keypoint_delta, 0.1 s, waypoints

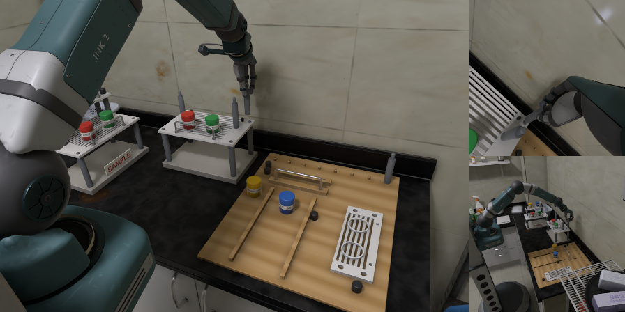R 11 362 933, 1 100 0, 39 0 92, 10, tips 14 36 125, 22 61 127, 4 59 126. Base. Camera 601, -3 53 84, 100 6 0

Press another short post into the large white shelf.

R428476533504501509494501491t500512497i499495499m500493497 B500500500
